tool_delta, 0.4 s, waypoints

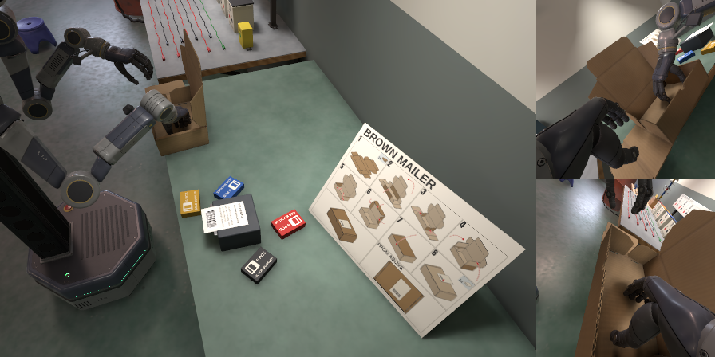R -324 821 892, 1 100 0, 2 0 100, 67, tips 15 8 124, 21 89 125, 4 89 125, -12 91 122, -28 91 108. L -460 729 1078, 45 89 -7, -87 46 15, 47, tips 15 -16 124, 21 -78 125, 4 -78 125, -12 -78 122, -27 -81 109. Base. Camera 838, 0 77 64, 100 0 0

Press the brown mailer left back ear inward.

R501498512502501500503t500497500i500500500m500501501r500499500l500501500 L469548509516516523501t500500500i500500500m500500499r500500500l500500500 B500500500
